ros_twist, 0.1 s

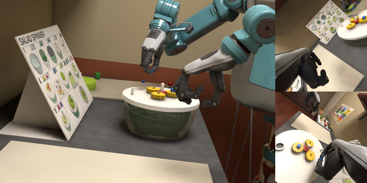R 402 -277 167, 0 -1 -100, 94 33 0, 3, tips 18 33 107, 18 57 108, 7 45 62. L 571 47 175, 0 0 -100, -57 82 0, 10, tips 18 -29 107, 18 -65 108, 7 -44 74. Base. Camera 1218 541 402, -67 -70 -25, -74 66 11

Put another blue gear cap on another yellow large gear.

right_twist: {linear: {x: 0.026, y: 0.080, z: -0.053}, angular: {x: -0.05, y: 0.02, z: 0.57}}
right_gripper: {position: 0.000}
right_thumb: {thumb_x: 0.000, thumb_y: 0.000, thumb_z: 0.000}
right_index: {index_x: 0.000, index_y: 0.000, index_z: 0.000}
right_middle: {middle_x: 0.000, middle_y: 0.000, middle_z: 0.000}
left_twist: {linear: {x: 0.000, y: 0.000, z: 0.000}, angular: {x: 0.00, y: 0.00, z: 0.00}}
left_gripper: {position: 0.010}
left_thumb: {thumb_x: 0.000, thumb_y: 0.000, thumb_z: 0.000}
left_index: {index_x: 0.000, index_y: 0.000, index_z: 0.000}
left_middle: {middle_x: 0.000, middle_y: 0.000, middle_z: 0.000}
cmd_vel: {linear: {x: 0.000, y: 0.000}, angular: {z: 0.00}}
